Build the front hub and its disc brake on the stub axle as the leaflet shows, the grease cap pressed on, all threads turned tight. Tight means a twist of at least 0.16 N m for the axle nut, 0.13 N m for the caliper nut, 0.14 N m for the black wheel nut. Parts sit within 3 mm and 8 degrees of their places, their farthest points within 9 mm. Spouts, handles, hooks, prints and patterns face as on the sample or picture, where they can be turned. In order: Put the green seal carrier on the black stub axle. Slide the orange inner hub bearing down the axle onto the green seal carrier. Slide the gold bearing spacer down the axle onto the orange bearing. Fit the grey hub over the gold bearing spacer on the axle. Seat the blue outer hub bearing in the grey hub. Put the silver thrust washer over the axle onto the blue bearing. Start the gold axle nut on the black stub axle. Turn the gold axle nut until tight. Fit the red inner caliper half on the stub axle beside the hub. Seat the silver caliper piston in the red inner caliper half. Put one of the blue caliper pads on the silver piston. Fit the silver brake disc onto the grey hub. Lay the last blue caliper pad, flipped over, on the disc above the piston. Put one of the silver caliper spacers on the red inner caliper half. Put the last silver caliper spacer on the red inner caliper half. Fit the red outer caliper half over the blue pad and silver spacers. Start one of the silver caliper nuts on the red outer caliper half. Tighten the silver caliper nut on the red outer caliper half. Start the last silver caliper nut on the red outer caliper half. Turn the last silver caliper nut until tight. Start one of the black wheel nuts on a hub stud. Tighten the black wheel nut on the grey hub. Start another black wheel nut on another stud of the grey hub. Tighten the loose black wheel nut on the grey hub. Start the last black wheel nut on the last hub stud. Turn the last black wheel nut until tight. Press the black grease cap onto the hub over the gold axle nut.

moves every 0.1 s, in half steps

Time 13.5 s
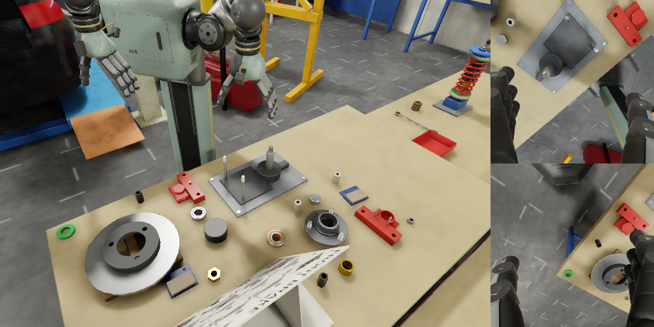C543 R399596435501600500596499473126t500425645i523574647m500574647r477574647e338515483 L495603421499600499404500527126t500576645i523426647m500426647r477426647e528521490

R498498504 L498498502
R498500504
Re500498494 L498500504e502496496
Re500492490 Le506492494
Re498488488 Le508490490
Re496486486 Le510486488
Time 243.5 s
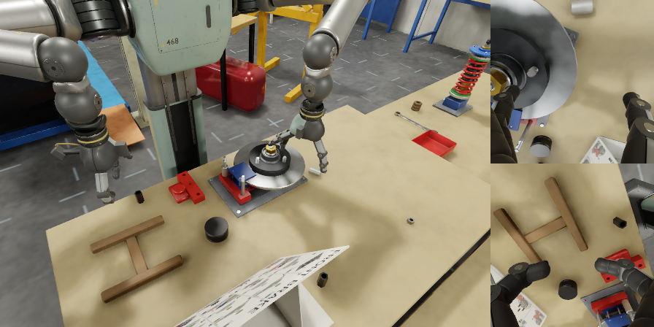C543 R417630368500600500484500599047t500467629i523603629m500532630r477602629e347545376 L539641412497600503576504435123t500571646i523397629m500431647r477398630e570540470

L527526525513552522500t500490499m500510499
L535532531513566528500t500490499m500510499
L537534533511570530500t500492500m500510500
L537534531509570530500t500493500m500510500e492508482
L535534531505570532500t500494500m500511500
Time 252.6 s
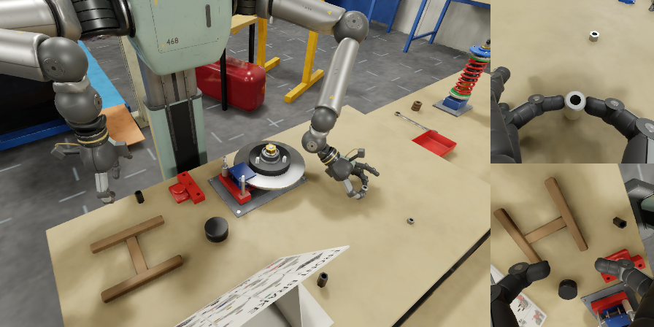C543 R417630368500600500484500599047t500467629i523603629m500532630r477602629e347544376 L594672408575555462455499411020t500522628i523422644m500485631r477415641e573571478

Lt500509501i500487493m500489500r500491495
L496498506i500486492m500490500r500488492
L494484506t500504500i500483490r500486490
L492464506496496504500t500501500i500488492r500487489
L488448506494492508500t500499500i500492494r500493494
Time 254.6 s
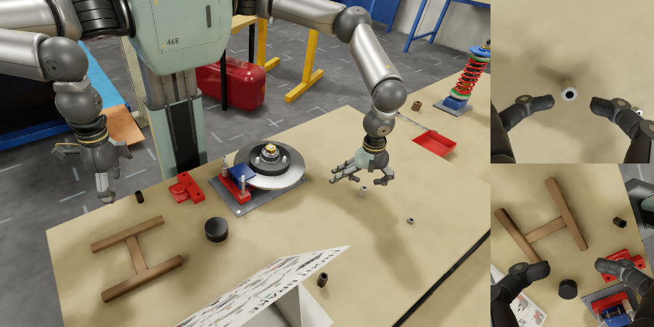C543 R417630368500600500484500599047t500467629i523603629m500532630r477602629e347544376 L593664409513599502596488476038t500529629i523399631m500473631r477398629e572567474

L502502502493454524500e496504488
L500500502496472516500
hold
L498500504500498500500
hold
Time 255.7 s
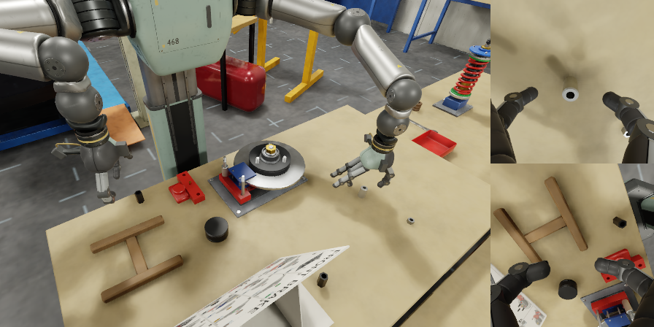C543 R417630368500600500484500599047t500467629i523603629m500532630r477602629e347544376 L593664409500600500600500499091t500553646i523399631m500444647r477398629e572568474

Lt500523500m500482500
Lt500511498
hold
Lt500501499
L498492502
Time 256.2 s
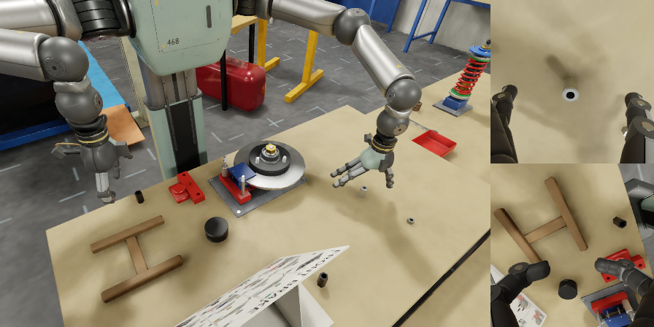C543 R417630368500600500484500599047t500467629i523603629m500532630r477602629e347544376 L593664409500600500600500499126t500575645i523399631m500426647r477398629e572568474

L498484502e500486492
L500474502e500474498
L500464502i500499498e502468496
L498468502t500496500m500504500e500472494
L496480500t500493500m500507500e496482494
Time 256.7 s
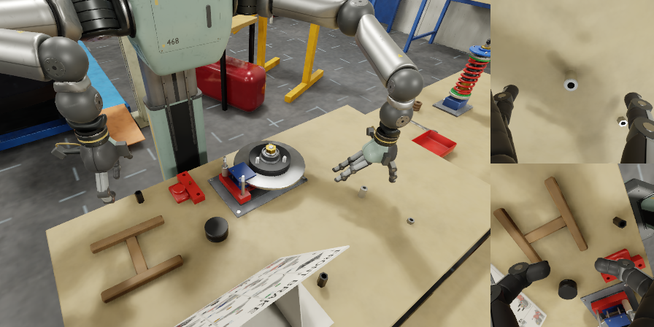C543 R417630368500600500484500599047t500467629i523603629m500532630r477602629e347544376 L593657408500600500600500498126t500573645i523401632m500429647r477398629e573561474

L496492500t500490500m500510500e496490490
Lt500490500m500510500
Lt500491500m500510500
Lt500492499m500510499
Lt500494499m500511499
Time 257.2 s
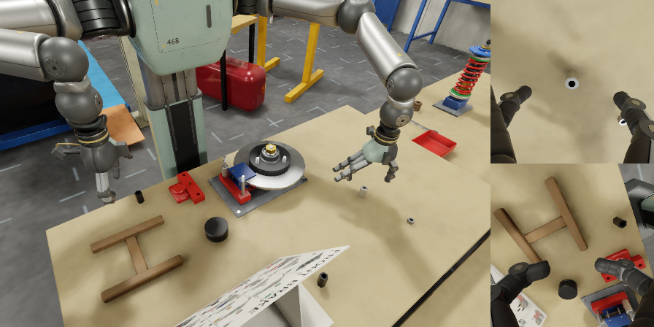C543 R417630368500600500484500599047t500467629i523603629m500532630r477602629e347544376 L592657408500600500600500498096t500559645i523402633m500445647r477398629e573560474

Lt500494500m500511500
Lt500493500m500511500
L498498502t500492500m500511500
Lt500491500m500511500
Lt500491500m500511500
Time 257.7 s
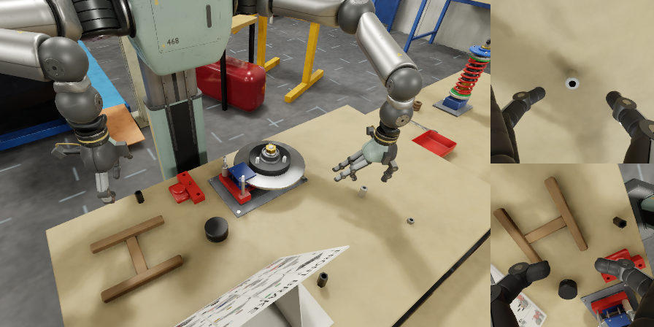C543 R417630368500600500484500599047t500467629i523603629m500532630r477602629e347544376 L592657408500600500600500498071t500550645i523402633m500461646r477398629e573560474

Lt500491500m500512500
Lt500491500m500511500
Lt500492500m500505500
Lt500491500m500505500
Lt500490500
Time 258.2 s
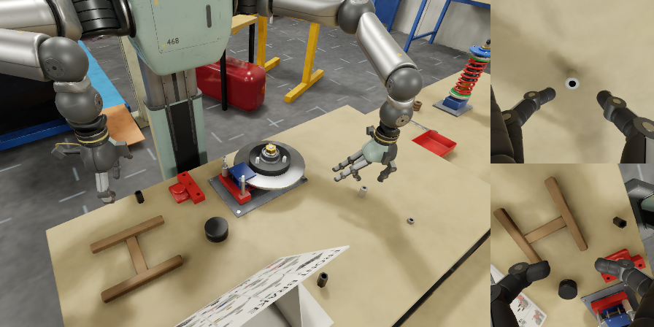C543 R417630368500600500484500599047t500467629i523603629m500532630r477602629e347544376 L592657408500600500600500498047t500538645i523402633m500473646r477398629e573560474

Lt500489499m500502500
L498502502t500498499i500496496m500504499
L498510500t500499500m500501500
L498518498t500497500m500499500
L500528498t500495500i500495496
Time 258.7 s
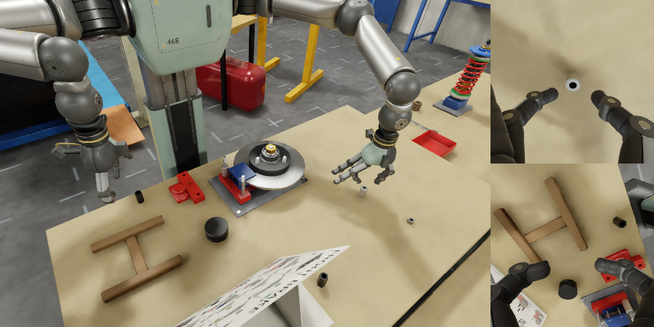C543 R417630368500600500484500599047t500467629i523603629m500532630r477602629e347544376 L592660407500600500600500498038t500531645i523402633m500475646r477398629e572561473

L500532498t500495500m500499500
L498530500t500496499i500497497m500507498r500501501
L498524502t500499500i500497497m500500501r500499500
L498520504t500499500i500497497m500499501
L500512504i500497498
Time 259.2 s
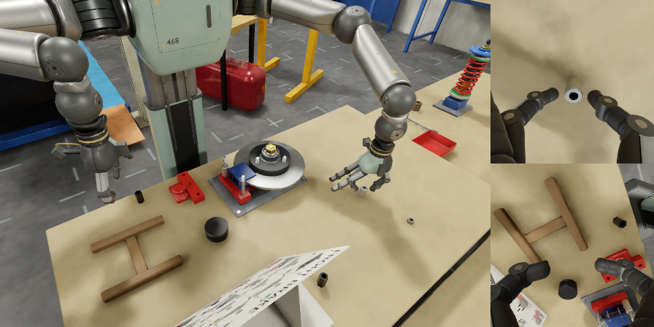C543 R417630368500600500484500599047t500467629i523603629m500532630r477602629e347544376 L592667407500600500600500498034t500528645i523400632m500476647r477397629e570565471

L500504502
Li500497498m500499500
hold
Lt500498500m500503500
Lt500494500m500507500
Lt500491500m500510500
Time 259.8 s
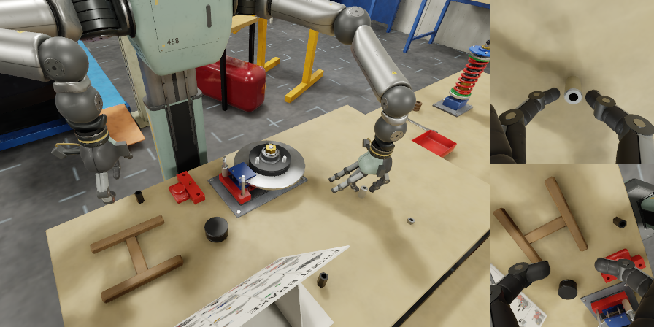C543 R417630368500600500484500599047t500467629i523603629m500532630r477602629e347544376 L592668407500600500600500498027t500524645i523398630m500479647r477399630e570566471

Lt500490500m500506500
Lt500496500m500506500
Lt500499500m500502499
Lt500496498i500501500m500511496r500501500
Lt500491496i500504503m500517493r500503503
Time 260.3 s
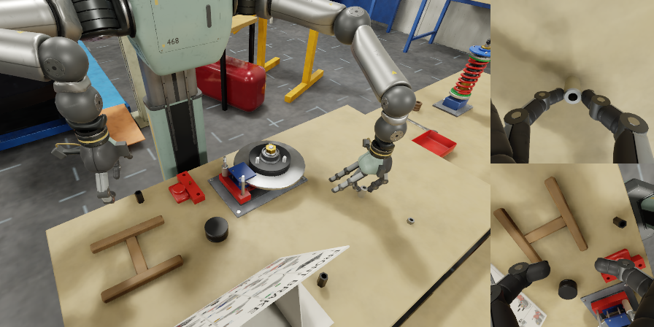C543 R417630368500600500484500599047t500467629i523603629m500532630r477602629e347544376 L592668407500600500600500498017t500519645i523400632m500485646r477401632e570566471

Lt500488495i500506505m500519491r500506505
L498494502i500506504m500518492r500506505
L498488502t500488495i500504503m500518492r500507505
L500482502t500488496i500503502
L496476502r500504502
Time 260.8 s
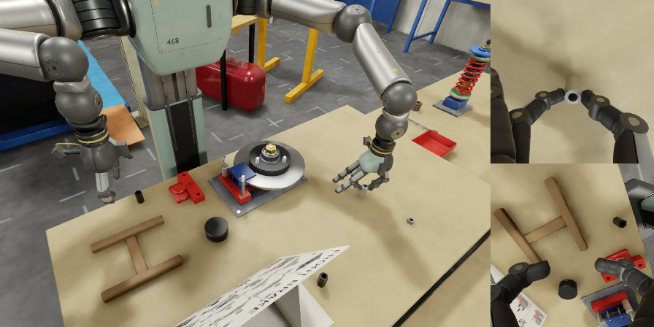C543 R417630368500600500484500599047t500467629i523603629m500532630r477602629e347544376 L592665407500600500600500498015t500518644i523412640m500485646r477412641e571565471

L484466502500502500500
L468460501500504500500
L444462497500506500500e504468500
L420466496500508500500e502464496
L402470494500512500500i500498499r500496497e498464490
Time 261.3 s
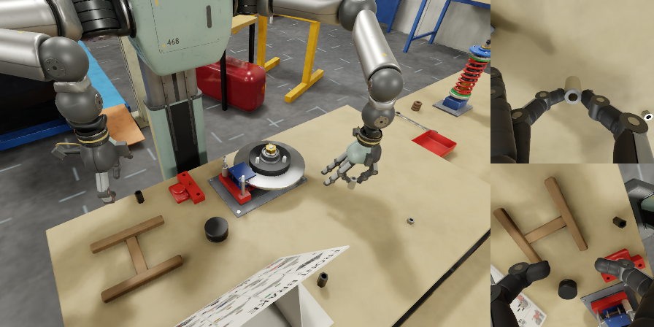C543 R417630368500600500484500599047t500467629i523603629m500532630r477602629e347544376 L577656406500600500600500493015t500518644i523413641m500485646r477416643e572557473

L394470493500512502500e494468484
L392468493500512502500e489464478
Re504506498 L392468495500512500500e485468470
L392468495500512500500e477468465
L392470493500512502500e471466459
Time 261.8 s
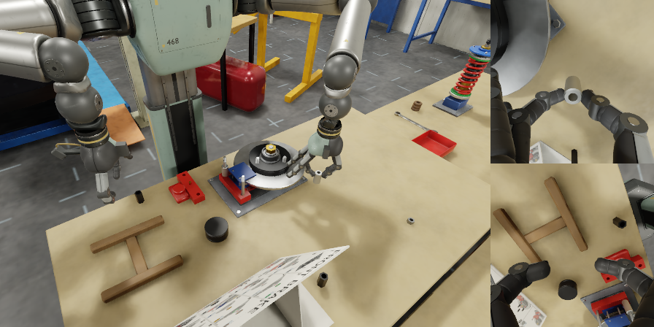C543 R417630368500600500484500599047t500467629i523603629m500532630r477602629e347545376 L548648403500600500598500482015t500518644i523411640m500485646r477417643e569548468

L392466491500512502500e467468455
L392468495500512502500e465480455
L392468493500512502500e457468451
L394470493500512500500e449464447
L392468493500512500500e447474447
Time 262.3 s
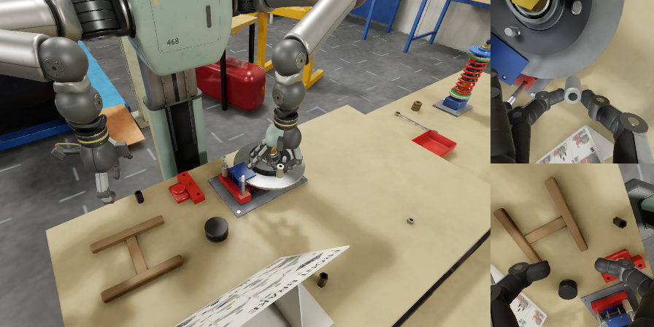C543 R417630368500600500484500599047t500467629i523603629m500532630r477602629e347545376 L518640400500600500596500470015t500518644i523411640m500485646r477417643e559539456

L396470494500512502500e447484451
L406472494500510502500e449482457
L422480496500508502500e447472463
L436488496500508502500e453478469
L454496499500506500500
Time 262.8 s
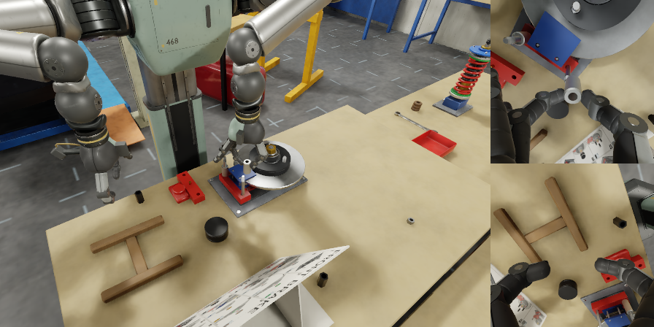C543 R417630368500600500484500599047t500467629i523603629m500532630r477602629e347545376 L495635398499600501593501462015t500518644i523411640m500485646r477417643e545532445

L474506501
L490510502
hold
hold
hold
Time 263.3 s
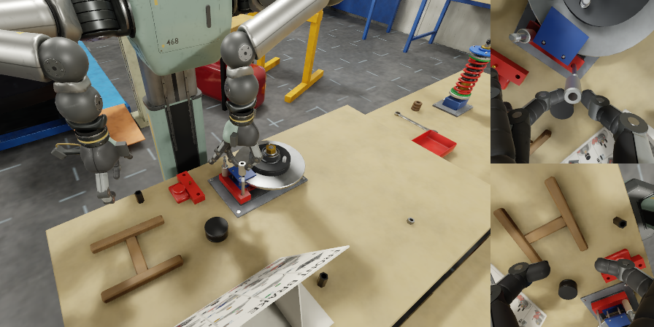C543 R417630368500600500484500599047t500467629i523603629m500532630r477602629e347545376 L493636398499600501592501462015t500518644i523411640m500485646r477417643e543534443

hold
L504500498500500502500
L508502496502500502500
L506506498
L502510502
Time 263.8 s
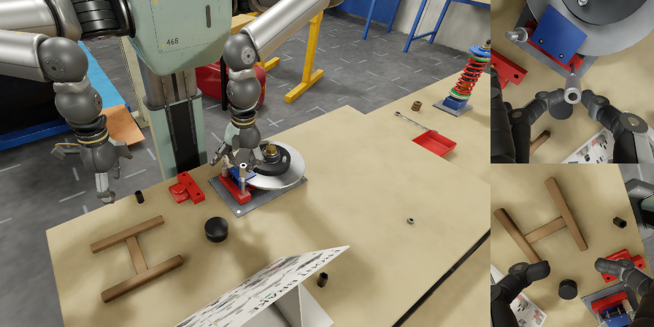C543 R417630368500600500484500599047t500467629i523603629m500532630r477602629e347545376 L494637397498600502592502462015t500518644i523411640m500485646r477417643e543534443

L500514504
L500512504
L500506502
hold
hold
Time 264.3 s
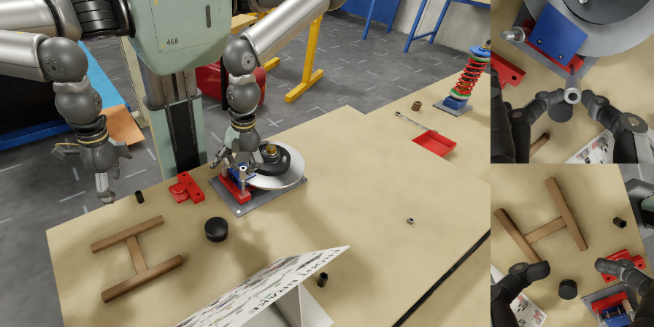C543 R417630368500600500484500599047t500467629i523603629m500532630r477602629e347545376 L494640397498600502592502462015t500518644i523411640m500485646r477417643e543536442

L500498504
hold
hold
hold
L502498504
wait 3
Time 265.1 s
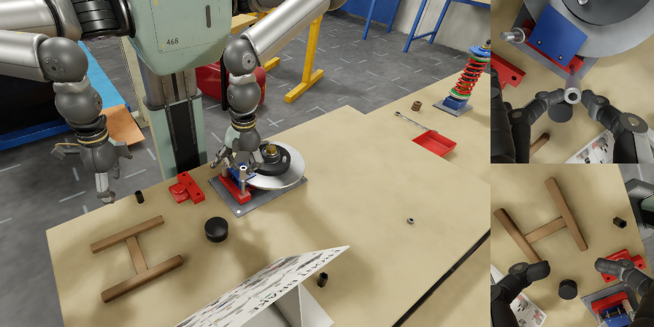C543 R417630368500600500484500599047t500467629i523603629m500532630r477602629e347545376 L494640397498600502592502462015t500518644i523411640m500485646r477417643e543536442

L500512502
L500528502
L498542504t500488495m500517493
L498552502
L500556502
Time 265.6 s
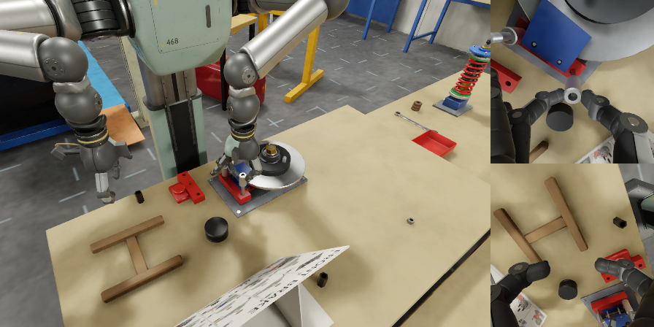C543 R417630368500600500484500599047t500467629i523603629m500532630r477602629e347545376 L494647397498600502592502462015t500518644i523411640m500485646r477417643e542542440

L500552504
L498538504
L498524502
hold
L500502504
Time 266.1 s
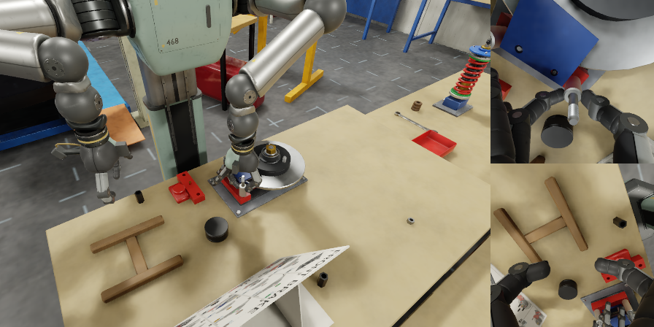C543 R417630368500600500484500599047t500467629i523603629m500532630r477602629e347545376 L494658397498600502592502462015t500518644i523411640m500485646r477417643e541548439

hold
hold
Rt500499502i500499501m500501502r500499501
Rt500490511i500492507m500510510r500492507
Rt500476517i500482513m500526516r500482513
Rt500464514i500475515m500531514r500476515
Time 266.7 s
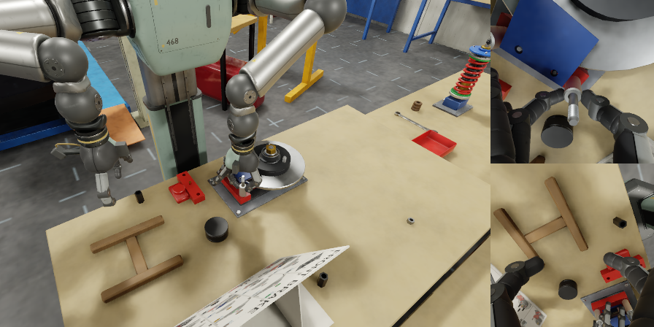C543 R417630368500600500484500599081t500452643i523591638m500551644r477591638e347545376 L494658397498600502592502462015t500518644i523411640m500485646r477417643e541548439

Rt500469506i500479511m500526506r500479511
Rt500479500i500487506m500513501
Rm500509499
hold
hold
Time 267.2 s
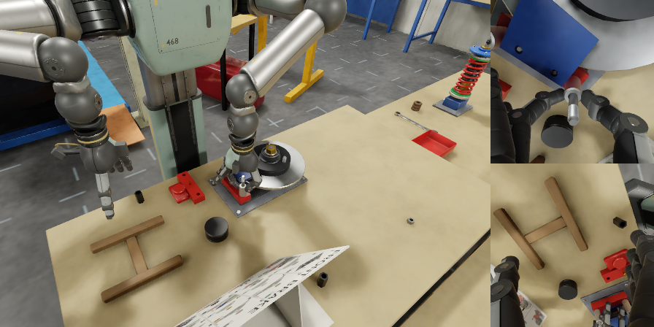C543 R417630368500600500484500599126t500424645i523574646m500574646r477575646e347545376 L494658397498600502592502462015t500518644i523411640m500485646r477417643e541548439

L498498502t500494498m500509497r500497498
L500496502t500501500m500501500r500499500e492494496
Lm500499500
R500498504t500502499i500498500m500498500r500497500
R506504510500506500500t500506499i500494500m500494500r500494500 Lt500501500m500499500
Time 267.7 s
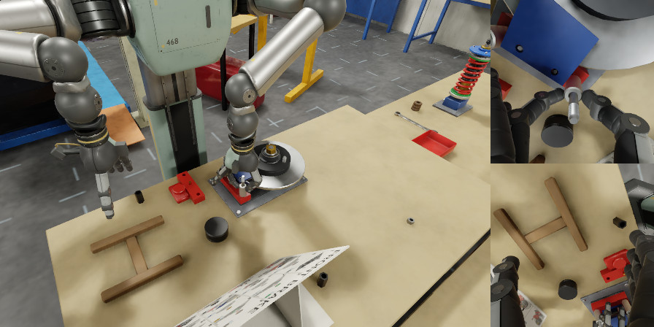C543 R417630369500600500485500599126t500426645i523572647m500573647r477572646e347545376 L494658397498600502592502462019t500520644i523411640m500484646r477416643e541547439

R514510520498514500500t500508500i500492500m500491500r500491500e518490490 L500496504i500499499m500499500
R527520537498526500500t500509500i500490500m500490500r500490500e534482481 L500486504t500505500i500497498m500494500r500496497
R539530551496538500500t500510500i500490500m500490500r500490500e553484471 L504470506t500507500i500492494m500494500r500489493
R550540565496548500500t500509500i500490500m500490500r500490500 L512448514500502500500t500505500i500491494m500495500r500489493
R558546577496558500500t500507500i500496500m500496500r500495500 L527430525t500501500i500492493m500497500r500489492
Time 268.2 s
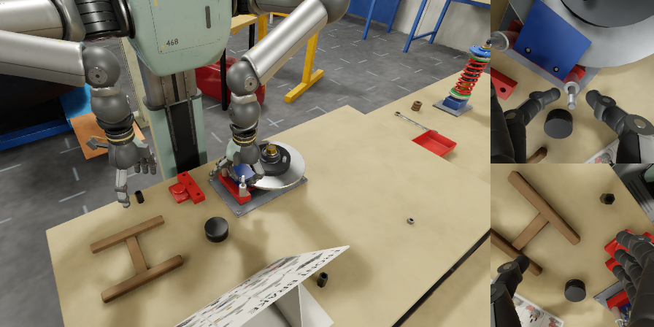C543 R427639381499600498518502598100t500439645i523557647m500557647r477557647e359542369 L495649399498600501592502461030t500526645i523405635m500478647r477406636e543543441

R560548581496562500500t500506500i500496500m500495500r500495500 L549432549500502500500i500493494r500493494
R562550581496562500500t500501500i500499500m500499500r500499500 L568444570500504500500i500494495r500493494
R562550581496562500500t500501500i500496500m500496500r500495500 L578454582500506500500r500493494e570456580
R558548579496560500500t500498499i500498500m500498500r500498500 L580462584500506500500r500493494
R552544569498554500500t500502499i500498500 L582466584500506500500r500496496
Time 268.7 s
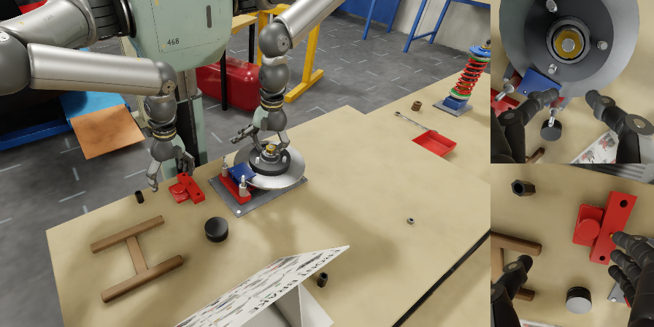C543 R443653402496600496568506573094t500441645i523554647m500554647r477553646e396548360 L514636418498600501590502457031t500525645i523397629m500477647r477398630e560531460

R541536557498546500500t500503500i500499500m500499500r500499500e604530506 L582472586502506498500
R529524541498532500500t500510500i500495500m500495500r500495500e574520508 L582476586502506498500
R517514526498520500500t500502500i500499500m500499500r500501500 L582482586500506498500
R506506512m500501500r500501500 L582486586500506500500
L582488586
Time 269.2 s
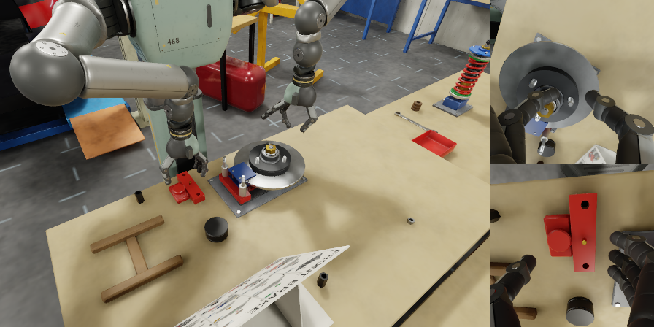C543 R449658409494600495582507557089t500446645i523552647m500552647r477552647e414554361 L537631441499600500588501452031t500525645i523398629m500477647r477397629e575529492

Rt500499500r500501500 L582492586502504498500e523514623
L580492584500506498500e511520622
L572494574500506498500e505526612
L562496567502504498500
L543498547502504498500
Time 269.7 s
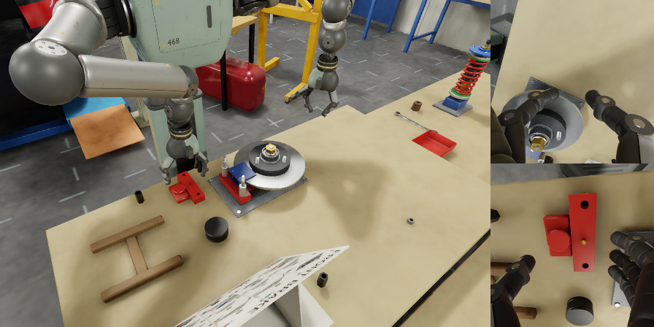C543 R449658410494600495582507557090t500445645i523552647m500553647r477553647e414554361 L557630461499600500586500448031t500525645i523398629m500477647r477397629e579536525

L525498527
L510498512
hold
hold
L498498500
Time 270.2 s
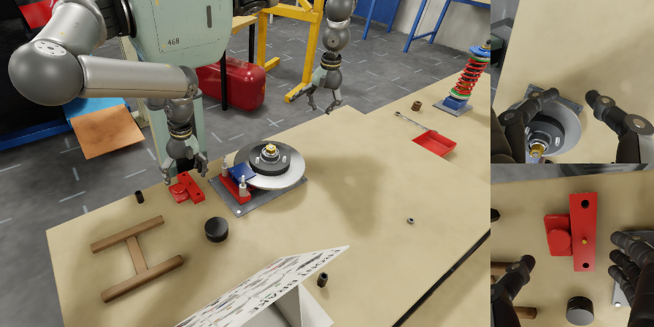C543 R449658409494600496582507557090t500445645i523552647m500553647r477553647e414554361 L560630463500600500585500447031t500525645i523398629m500477647r477397629e578538530

hold
hold
R496500500 L496498500
R494500498 L494498498
hold
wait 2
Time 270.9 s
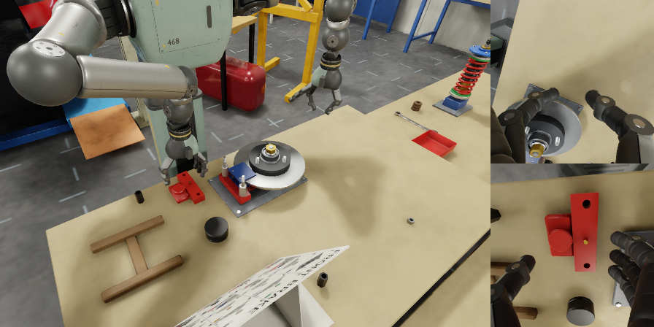C543 R449658409494600496582507557090t500445645i523552647m500553647r477553647e413554361 L559630463500600500585500448031t500525645i523398629m500477647r477397629e578538530

hold
R496510502
R494524502500502500500
R492536502
R492544502502502500500
